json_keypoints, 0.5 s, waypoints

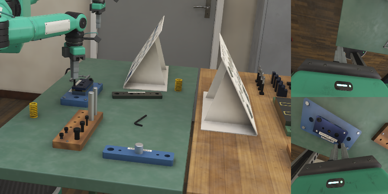R 357 -371 102, 0 0 -100, 35 -94 0, 12. L 481 262 182, 0 0 -100, -29 -96 0, 0. Base. Camera 363 -1947 582, 16 93 -34, 99 -16 5
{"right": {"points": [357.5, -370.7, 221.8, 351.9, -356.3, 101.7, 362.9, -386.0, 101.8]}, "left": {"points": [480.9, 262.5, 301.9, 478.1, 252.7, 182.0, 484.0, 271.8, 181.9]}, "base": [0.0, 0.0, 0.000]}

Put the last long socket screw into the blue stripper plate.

{"right": {"points": [357.3, -371.0, 211.2, 353.8, -361.8, 91.2, 360.6, -380.6, 91.2]}, "left": {"points": [480.7, 262.7, 301.8, 478.2, 253.0, 181.9, 483.9, 272.1, 181.8]}}
